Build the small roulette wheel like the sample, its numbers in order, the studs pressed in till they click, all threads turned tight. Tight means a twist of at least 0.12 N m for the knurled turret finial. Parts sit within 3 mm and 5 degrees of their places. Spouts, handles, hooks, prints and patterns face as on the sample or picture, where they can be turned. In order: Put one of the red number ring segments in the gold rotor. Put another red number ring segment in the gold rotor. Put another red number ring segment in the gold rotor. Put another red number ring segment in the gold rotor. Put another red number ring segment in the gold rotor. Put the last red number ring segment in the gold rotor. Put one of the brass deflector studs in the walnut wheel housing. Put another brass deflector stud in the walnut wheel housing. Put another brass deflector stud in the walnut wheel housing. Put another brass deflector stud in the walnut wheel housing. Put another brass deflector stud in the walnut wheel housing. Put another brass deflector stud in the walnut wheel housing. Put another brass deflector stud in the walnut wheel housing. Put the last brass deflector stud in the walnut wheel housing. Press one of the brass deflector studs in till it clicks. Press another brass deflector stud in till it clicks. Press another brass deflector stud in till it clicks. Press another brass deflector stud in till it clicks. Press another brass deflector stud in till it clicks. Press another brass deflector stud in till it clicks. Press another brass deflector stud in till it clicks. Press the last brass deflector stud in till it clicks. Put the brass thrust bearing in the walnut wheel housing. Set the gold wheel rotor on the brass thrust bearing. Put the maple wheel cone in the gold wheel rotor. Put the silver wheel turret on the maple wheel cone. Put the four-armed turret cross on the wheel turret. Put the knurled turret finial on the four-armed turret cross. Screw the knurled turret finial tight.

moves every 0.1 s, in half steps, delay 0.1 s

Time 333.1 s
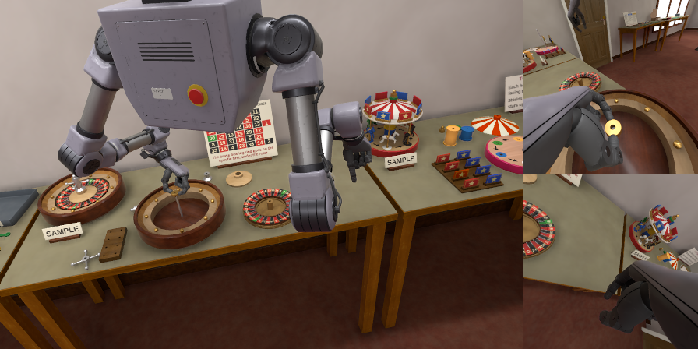C534 R555661473508593463530533589010t515529624i522564626m505544574r489540566l473538559e515626397 L400690507485589457402493519013t517474609i522437610m505455562r488457556l472460551e357618465

hold
hold
L500520500
L500542500
L500556500
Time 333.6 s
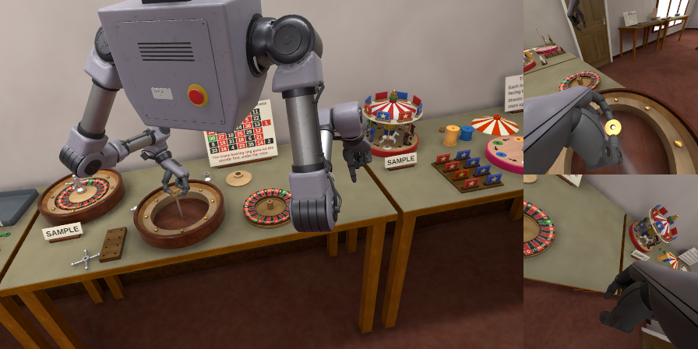C534 R555661473508593463530533589010t515529624i522564626m505544574r489540566l473538559e515626397 L400693507485589457402493519012t517474608i522437610m505455562r488457556l472460551e361620465

L500558500
L500558500t501492498i499509496
L500556500t501491497i499510495
L500548500501500502500t501490496i499511494
L500540500t502489496i499512494
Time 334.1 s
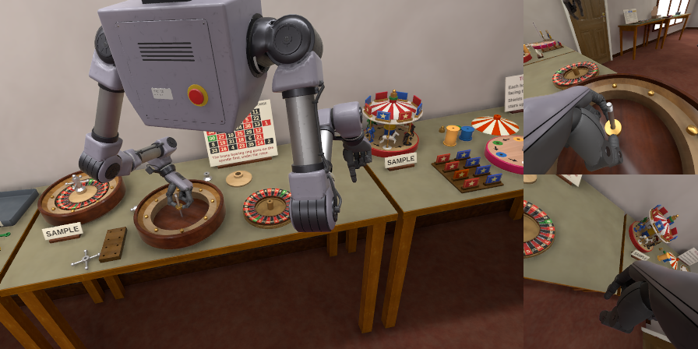C534 R555661473508593463530533589010t515529624i522564626m505544574r489540566l473538559e515626397 L400708507485589457402493519012t516474608i522437610m505455562r488457556l472460551e371626467

L500532500t502487496i499513493
L501526502
L500518500t502489496i499511494
L500512500t502493498i499508496
Lt502494498i499507496
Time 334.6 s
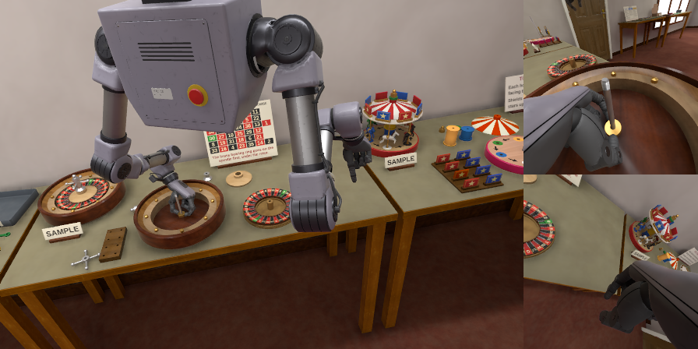C534 R555661473508593463530533589010t515529624i522564626m505544574r489540566l473538559e515626397 L401716507485589457402492519012t516474608i522437610m505455562r488457556l472460551e375628469

L500502500
hold
hold
Lt501495499i500505498
Lt500498499i500502499
Lt500501500i500499500
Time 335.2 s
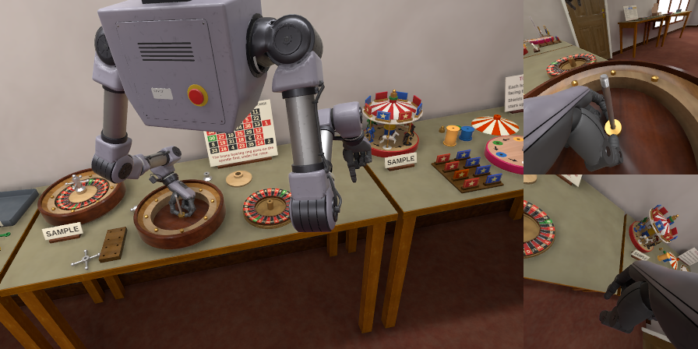C534 R555661473508593463530533589010t515529624i522564626m505544574r489540566l473538559e515626397 L400716507485589457402492519013t517474609i522437610m505455562r488457556l472460551e375628469

hold
Lt500501500i500499500
Lt500501500i500499500
Lt500504500i500496500
Lt500507500i501491500m500501503r500501503l500501502
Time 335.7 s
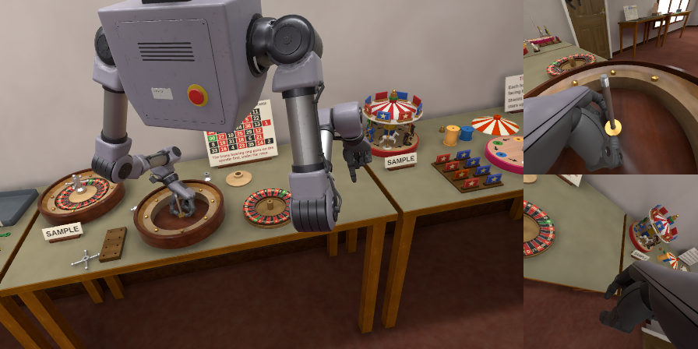C534 R555661473508593463530533589010t515529624i522564626m505544574r489540566l473538559e515626397 L400716507485589457402492519016t517476609i523435610m505455562r488457556l472460551e375628469

Lt499506500i501490500m500502507r500501505l500501504
Lt499501500i501492500m500501509r500501506l500501505
Lt499498500m500501507r500501506l500501505
Lm500500505r500501505l500501504
Lt500498499r500501504l500501504
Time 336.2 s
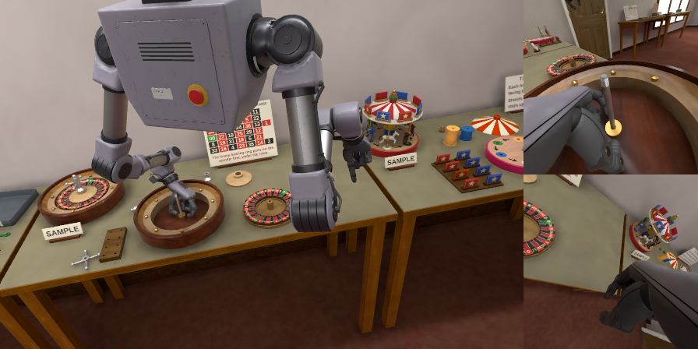C534 R555661473508593463530533589010t515529624i522564626m505544574r489540566l473538559e515626397 L400716507485589457402492519023t516480609i523426609m505457572r489459564l473462557e375628469

Lt500494498i499504499m500499500r500501501l500501501
Lt500490498i499509498m500500497r500500497l500500498
L500496500t501489497i499512496r500500497
L500474500t501492498i499508497m500500497r500500497l500500498
L500450500t500507501i500494503m500500503r500500503l500500503
